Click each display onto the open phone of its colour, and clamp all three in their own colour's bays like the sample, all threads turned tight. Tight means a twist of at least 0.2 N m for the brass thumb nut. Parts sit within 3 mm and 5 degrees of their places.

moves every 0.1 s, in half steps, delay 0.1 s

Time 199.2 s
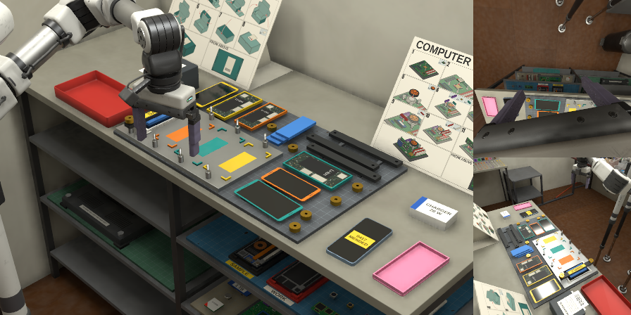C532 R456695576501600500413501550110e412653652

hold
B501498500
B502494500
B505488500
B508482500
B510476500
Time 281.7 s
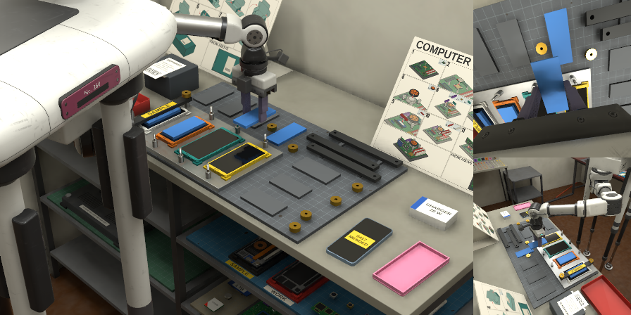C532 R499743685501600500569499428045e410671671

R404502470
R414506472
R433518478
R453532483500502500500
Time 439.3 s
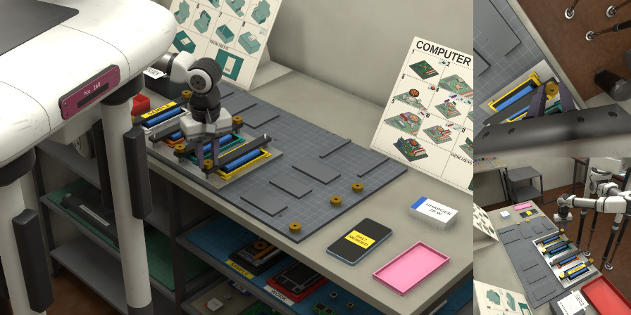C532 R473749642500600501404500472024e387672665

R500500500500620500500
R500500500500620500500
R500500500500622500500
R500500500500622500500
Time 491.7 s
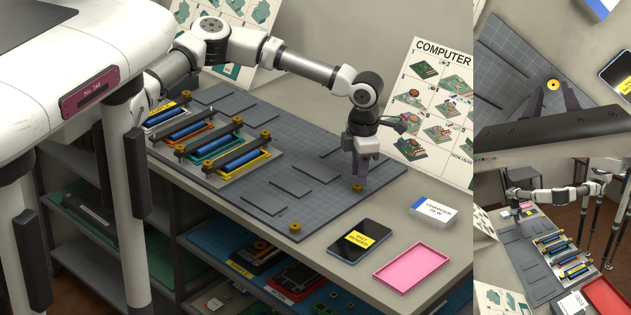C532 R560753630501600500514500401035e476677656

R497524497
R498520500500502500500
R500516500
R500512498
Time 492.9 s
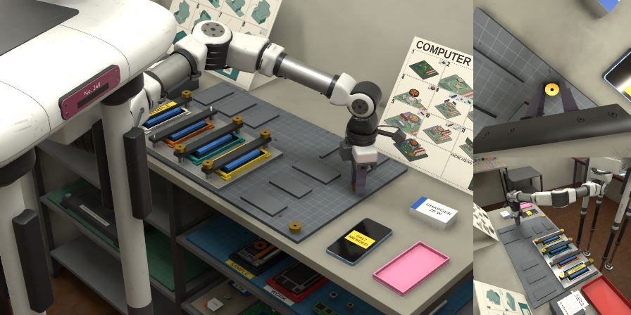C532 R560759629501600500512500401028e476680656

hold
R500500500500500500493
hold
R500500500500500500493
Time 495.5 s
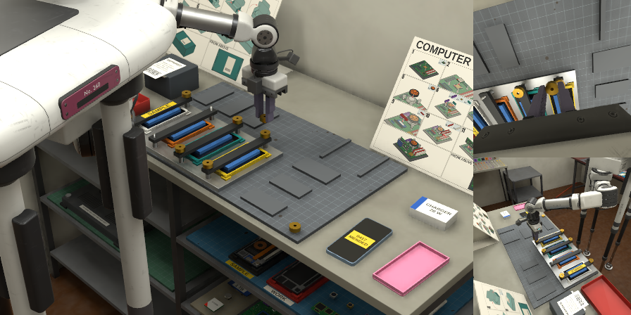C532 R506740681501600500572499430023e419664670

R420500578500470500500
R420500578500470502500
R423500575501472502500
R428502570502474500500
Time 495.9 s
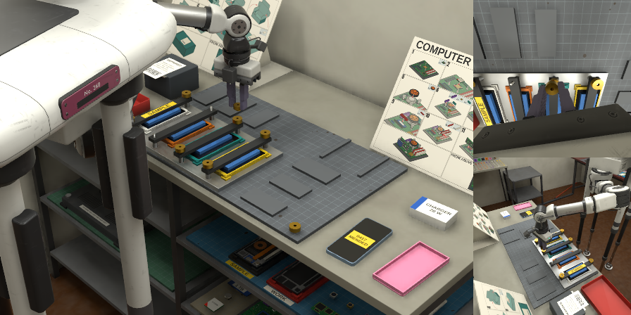C532 R489740697501600500585499447023e407664669

R436502563500476500500
R447506553500478500500
R460514538500480500500
R471522526502480500500
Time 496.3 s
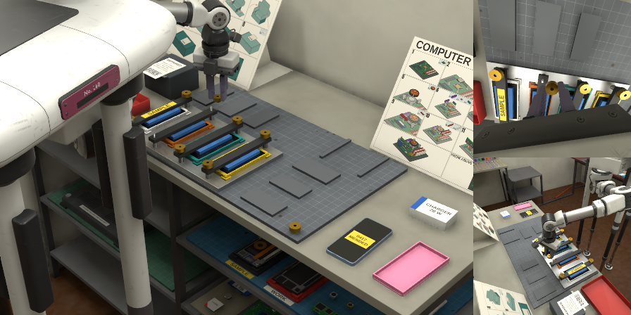C532 R477741709501600501592500462023e399664667

R484522515500482500500
R494518507500486500500
R500512500
hold
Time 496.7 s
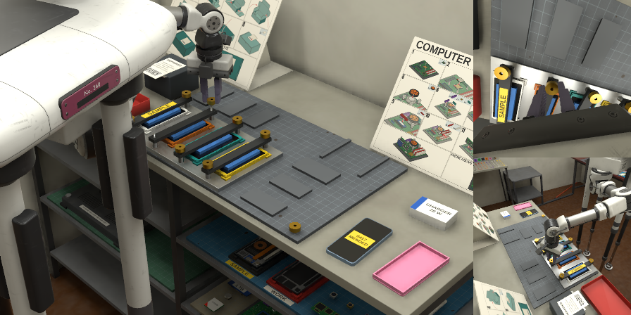C532 R474745712501600501596499472023e398666667

hold
hold
R499500498
R497502497500498502500
R497506497
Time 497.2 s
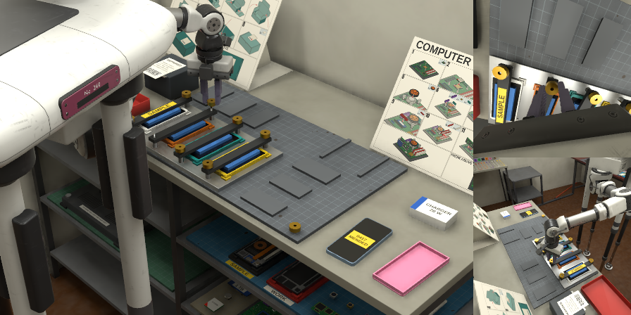C532 R474746711501600501596500472023e398667667

R499508498
R500510500
R500510500
R500506500
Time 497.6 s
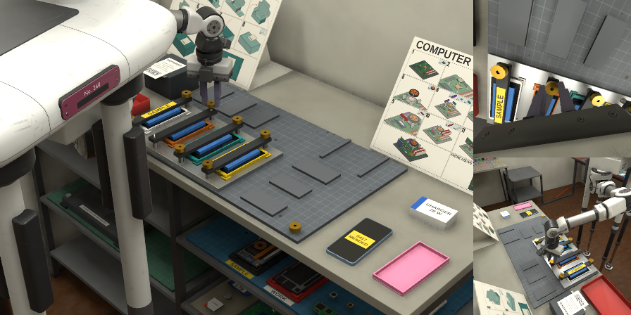C532 R473747711500600500596500473023e398667667

hold
hold
R500500500500542498490
R500500500500584498500
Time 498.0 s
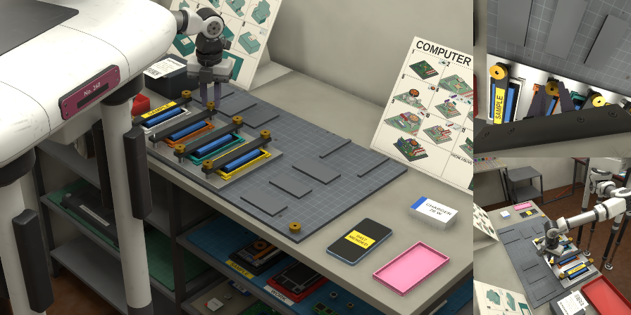C532 R473748711500600501596500472023e398667667

R500500500500608500500
R500500500500610500500
R502500500500610500500
R502500500500610500500
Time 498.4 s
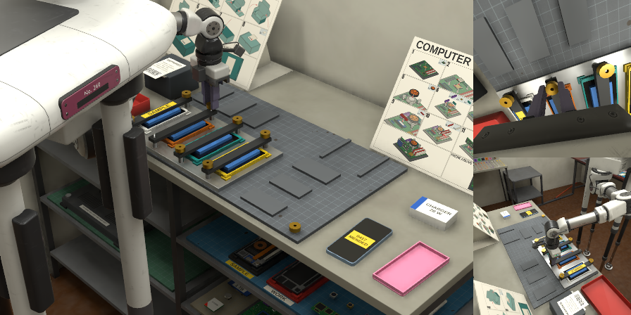C532 R473748711500600501544501410023e396671668

R502500500500610500500
R502500500500610500500
R502500500500608500500
R502500500500608500500
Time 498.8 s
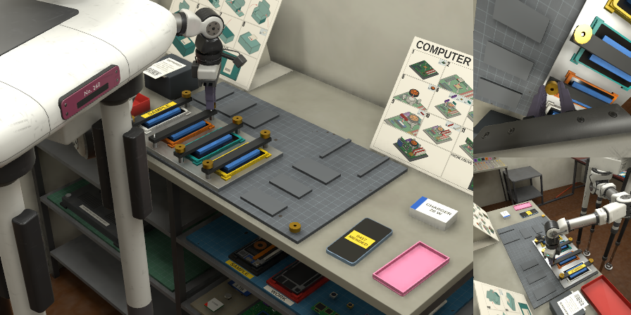C532 R473748711500600501479501402023e396673668

R502500500500610500500
R502500499500610500500
R502500499500610500500
R500500498500610500500
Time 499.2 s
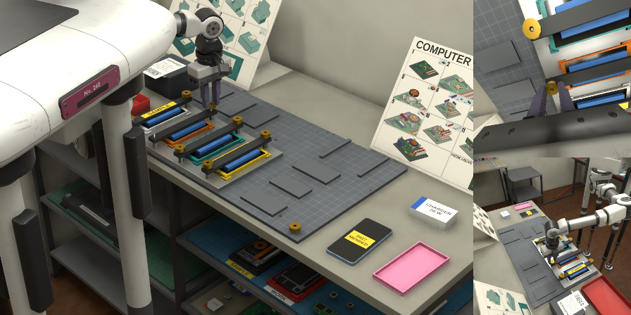C532 R473748711500600501417501444023e395676668

R500500498500610500500
R500500498500610500500
R500500498500610500500
R500500498500610500500
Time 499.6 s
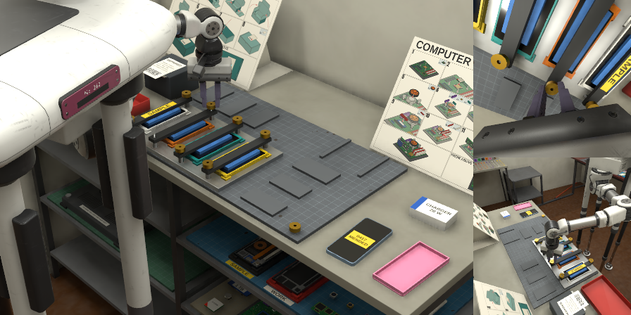C532 R473748711500600501401500516023e394678668

R500500498500610500500
R500500498500602500510
R500500498500566500509
R500500498500528500500
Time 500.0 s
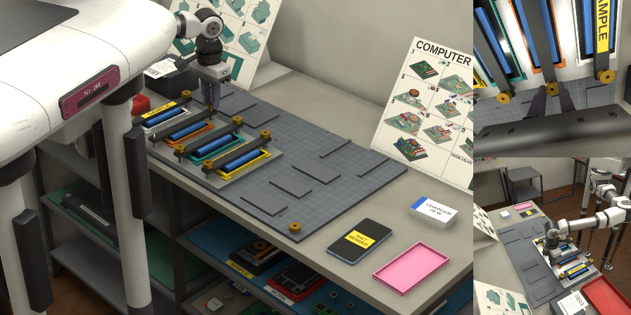C532 R473748711500600501437500577023e394680669

hold
R500500500
hold
R500502502500492500500
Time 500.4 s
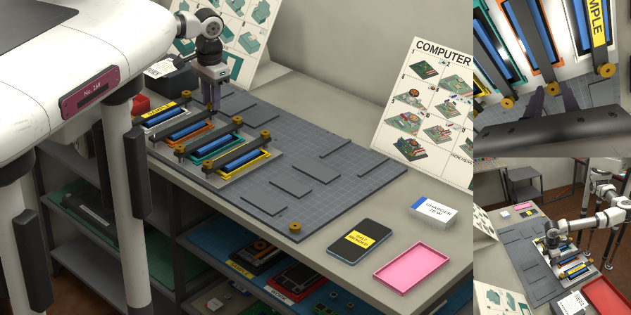C532 R474748711501600501441500581032e394680669

R500500500500454500500
R500500500500410500500
R500500500500386500500
R500500500500380500500
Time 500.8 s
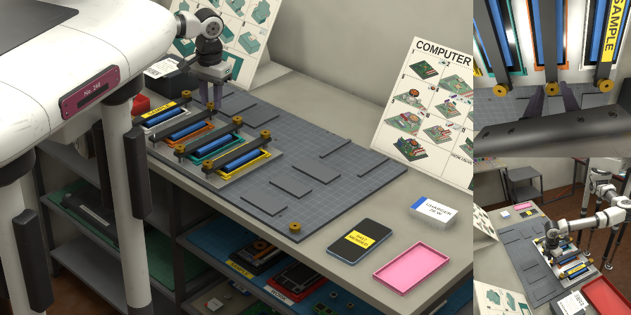C532 R473748711500600501414500551032e394680669

R500500500500380500500
R500500500500380500500
R500500500498380500500
R500500500498378500500
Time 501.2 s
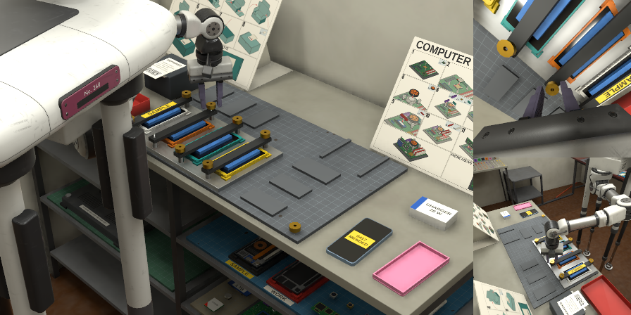C532 R473748711500600501404500471032e395677668

R500500500500378500500
R500500500500380500500
R500500500500380500500
R500500500500380500500e504496501
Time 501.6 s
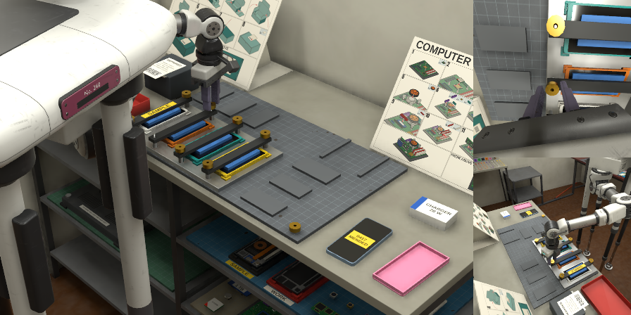C532 R473748711500600501468501405032e396674668

R500500500500380500500
R500502500500380500500
R500500500500380500500
R500500500500380500500
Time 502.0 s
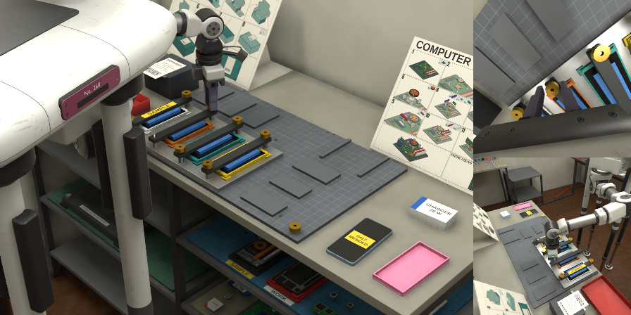C532 R474748711500600501539500408032e396673668

R500500500500380500500
R500500500500380500500
R500500500500378500500
R500498500500378500500
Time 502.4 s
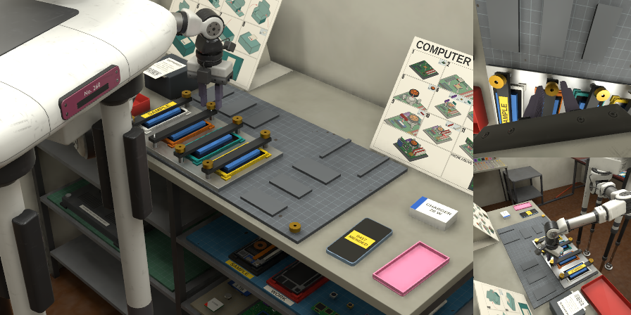C532 R474748711500600501598500478032e397669668

R498500500500380500500
R500500500500380500500
R500500500500380500500
R500500500500380500500
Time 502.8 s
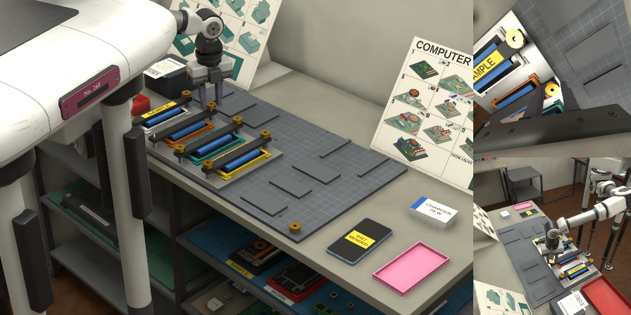C532 R474748711500600501582499558032e399664667

R500500500500380500500
R500500500500380500500
R500500502500380500500
R500500500500388500500
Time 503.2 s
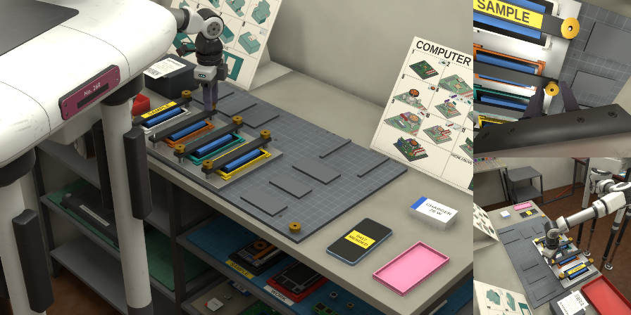C532 R473748711500600501522499597032e401661666

R500500500500426500500
R500500500500468500500
hold
R500500500500500500481
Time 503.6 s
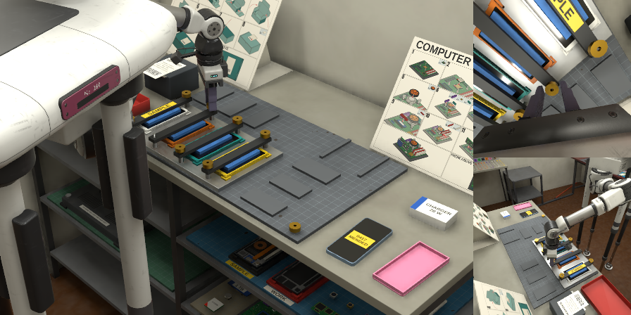C532 R474748711500600501479499598032e403657666

hold
hold
hold
hold
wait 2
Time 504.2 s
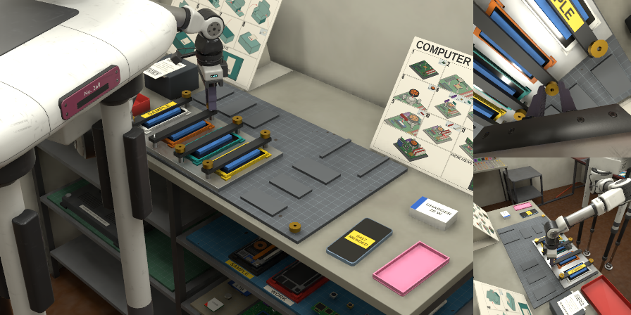C532 R474748711500600501479499598024e403657666

hold
R500500502500546500500
R500500502500592500500
R500500502500618500500
R500500500500620500500
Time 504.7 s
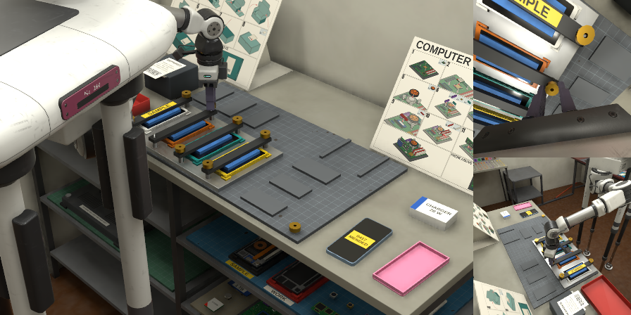C532 R474748711500600501529499596024e401660666

R500500500500620500500
R500500502500620500500
R500500502500620500500
R500500502500620500500
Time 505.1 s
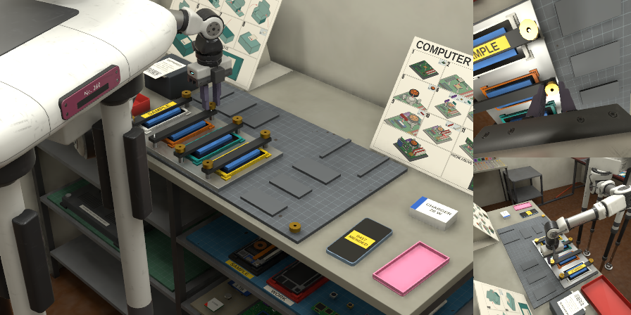C532 R474748711500600501590499543024e399665667

R500500502500620500500
R500500502500620500500
R500500502500618500500
R500500500500618500500
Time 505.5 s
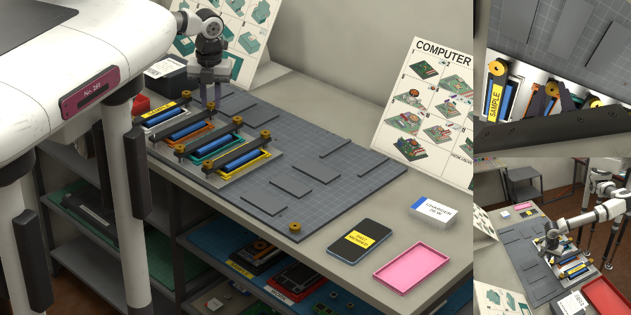C532 R473748711500600500596500472024e397668668

R500500500500620500500
R500500500500620500500
R500500502500620500500
R500500502500620500500
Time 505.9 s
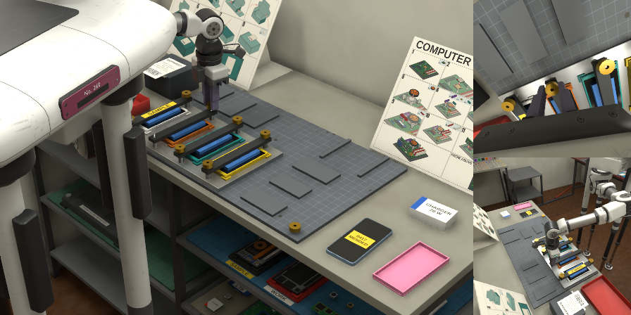C532 R473748711500600500544500410024e396672668

R502500500500620498500
R502500500500620498500
R502500500500620500500
R502500500500620500500
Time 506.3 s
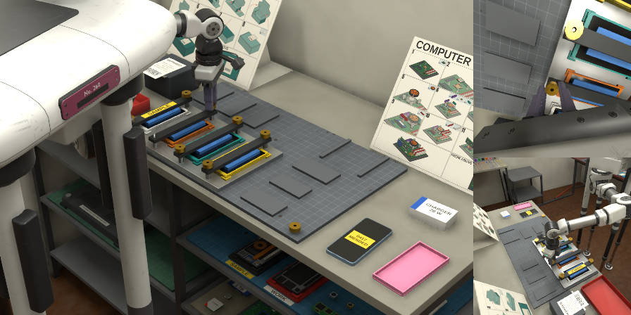C532 R473748711500600500463500407024e395675668

R500500500500618498500
R500500500500618498500
R500500500500620500500
R502500500500620500500
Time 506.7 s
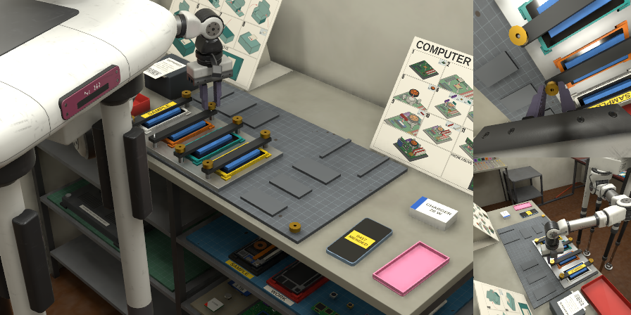C532 R473748711500600500404500474024e395678669

R502500500500620500500
R502500500500620498500
R500500500500620498500
R500500500500612500510
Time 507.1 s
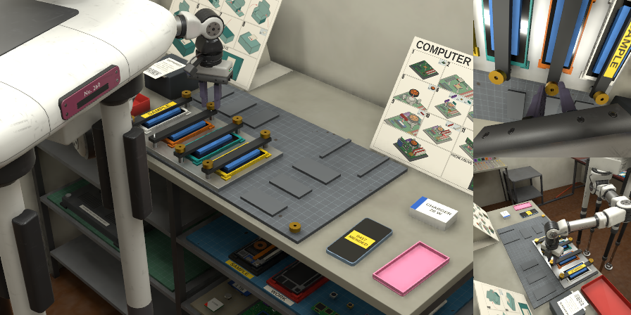C532 R473748711500600500411500545024e395680669

R500500500500574500508
hold
hold
hold
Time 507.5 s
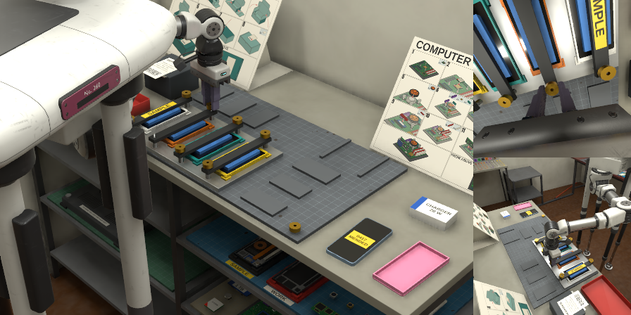C532 R473748711500600500437500578031e395681669

hold
R500500500500492500500
R500500500500454500500
R500500500500412500500
R500500500500386500500
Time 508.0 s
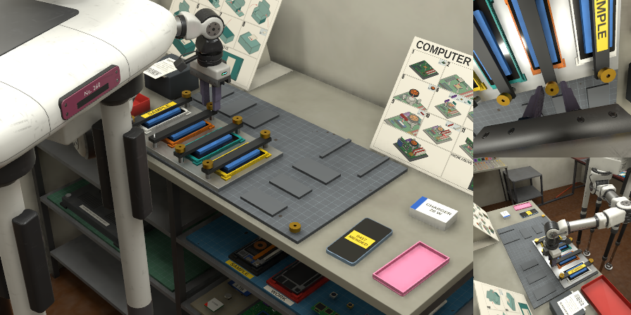C532 R473748711500600500429500570032e395681669

R500500500500380500500
R500500500500380500500
R500500500500380500500
R500500500500380500500
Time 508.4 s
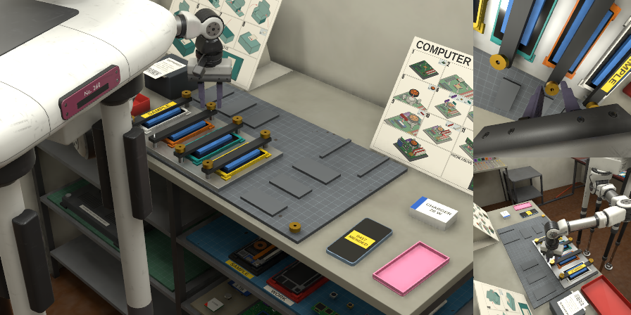C532 R473748711500600501400500497032e395679669

R500500500500380500500
R500500500500380500500
R500500500500378500500
R500500500500378500500
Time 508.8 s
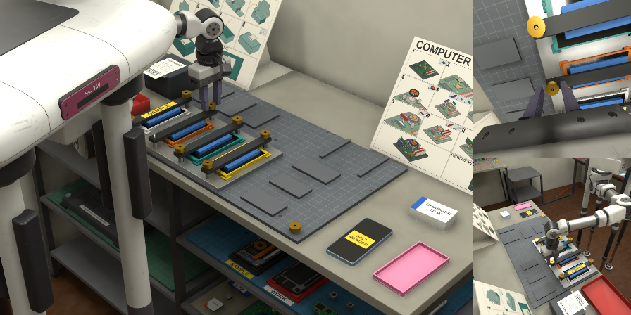C532 R473748711500600501435501424032e395676668

R500500500500380500500
R500500500500380500500
R500500500500380500500
R500500500500380500500
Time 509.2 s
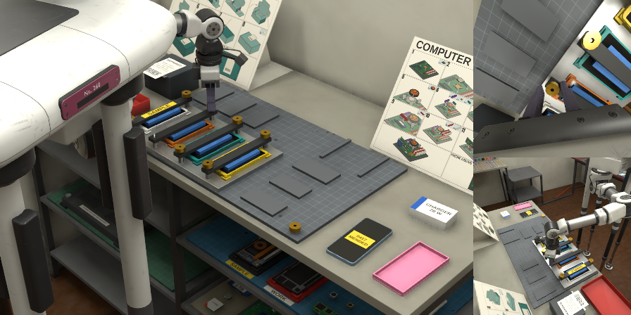C532 R473748711500600501514501401032e396673668

R500498500500380500500
R500500500500380500500e502490499
R500500500500380500500
R500500500500380500500
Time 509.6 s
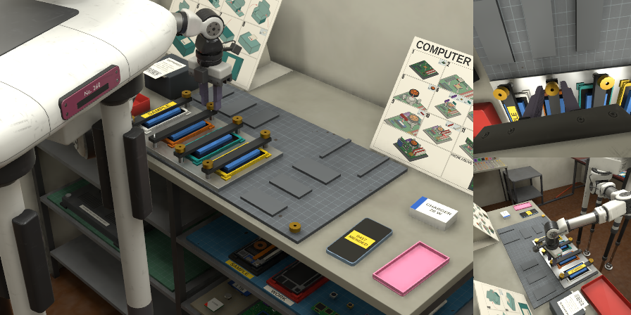C532 R474748711500600501583500444032e397670668

R500500500500380500500
R500500500500380500500
R500500500500378500500
R500498500500378500500
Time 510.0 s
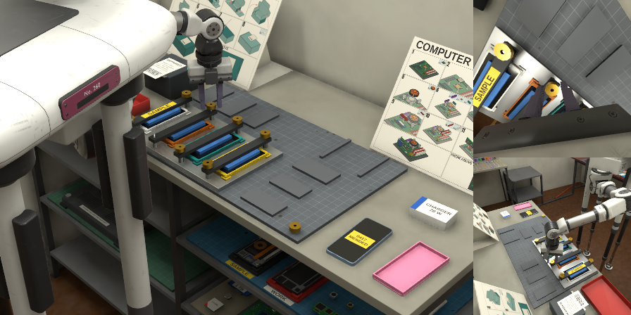C532 R474748711500600501594499534032e398666667

R500500500500380500500
R500500500500380500500
R500502500500380500500
R500500500500380500500
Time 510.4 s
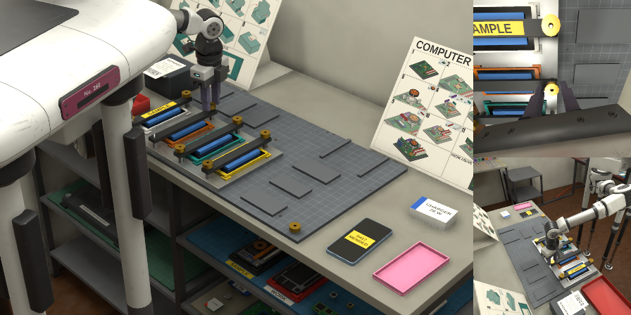C532 R474748711501600501547499588032e400662667

R500500500500388500500
R500498500500426500500
R500500500498468500500
hold
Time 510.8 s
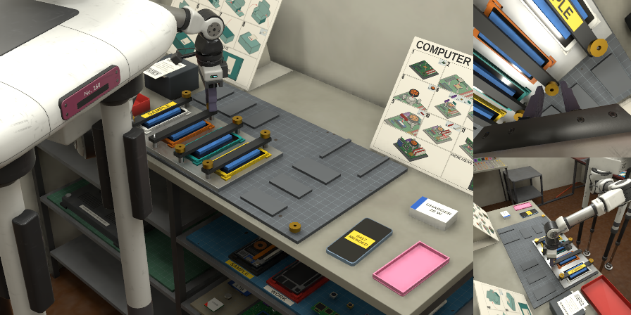C532 R474748711500600501477499597032e403657666

R498500500500500500480
hold
hold
hold
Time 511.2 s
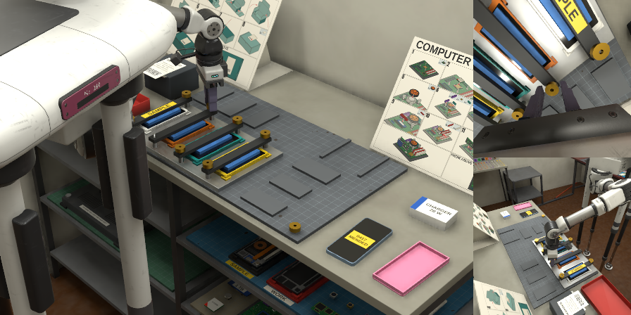C532 R473748711500600501474499597026e402657665

hold
hold
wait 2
R501502502500548500500
R501502502500594500500
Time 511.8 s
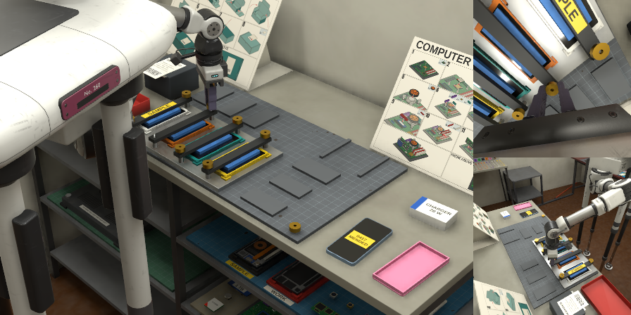C532 R473748711500600501474499597023e402657665

R501502502500618500500
R502502500500620500500
R500502500500622500500
R502502500500622500500
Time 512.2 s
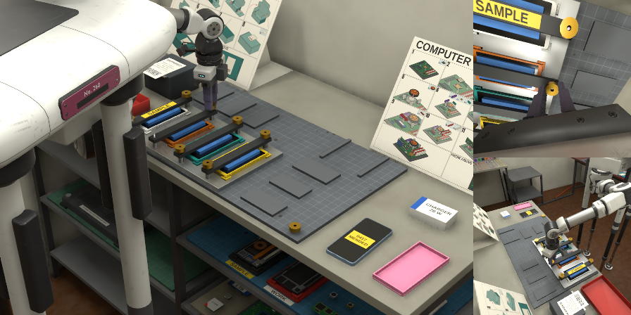C532 R473748711500600501553499585023e400663667

R500502500500622500500
R500502500500620500500
R500502500500620500500
R500502500500620500500
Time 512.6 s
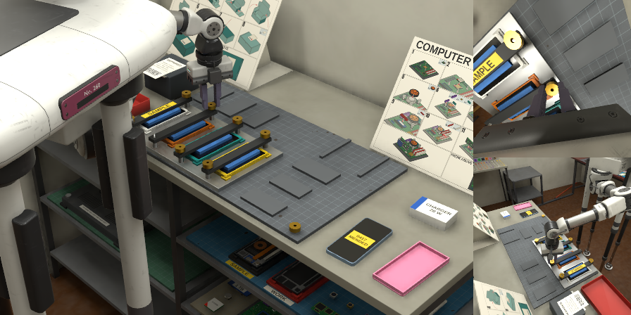C532 R473748711500600501596500527023e398666667

R500502500500620500500
R500502500500620500500
R500502500500620500500
R500502500500622500500
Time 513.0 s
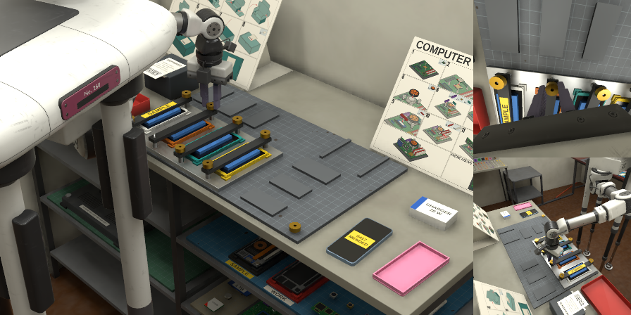C532 R474748711500600501585500447023e397670668

R500502500500622500500
R500502500500620500500
R500502500500620500500
R500502500500620500500
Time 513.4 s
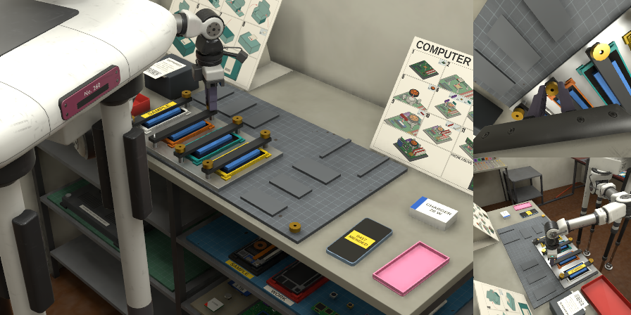C532 R474748711500600501517501401023e396674668

R500502500500620500500
R500502500500620500500
R500502502500622500500
R500502502500622500500
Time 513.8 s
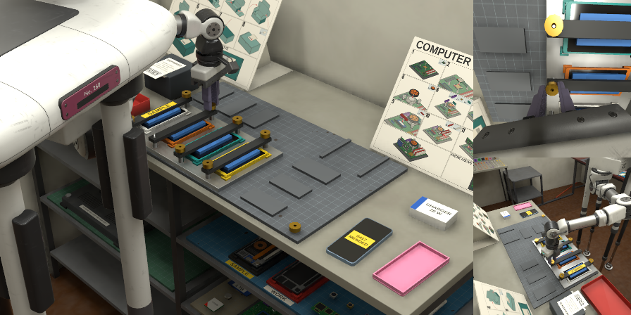C532 R474748711500600501438501421023e395676668

R500502502500620500500
R500502502500620500500
R501502502500620500500
R501502502500620500500
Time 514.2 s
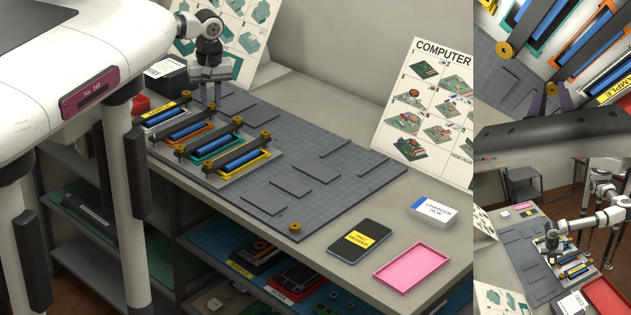C532 R473748711500600501400500494023e395679669

R501502502500620500500
R501502502500612500510
R501500502500574500500
R501500502500532500500
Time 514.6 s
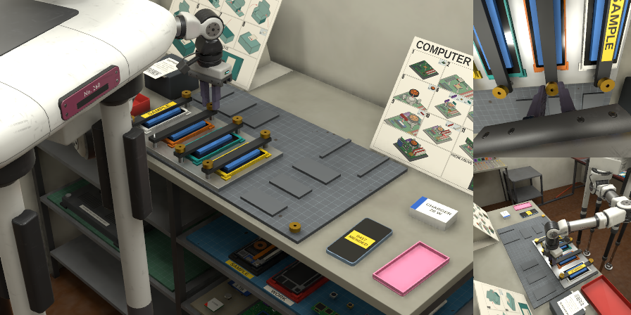C532 R473748711500600501427500569023e394681669

hold
hold
hold
R500500498500492500500
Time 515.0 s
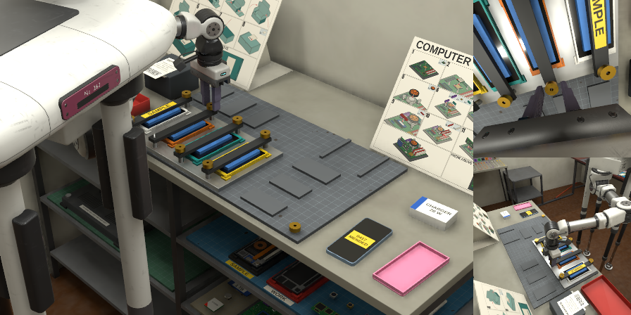C532 R473748711500600501438500578033e395681669

R500500498500452500500
R500500500500410500500
R500500500500386500500
R500500500500380500500
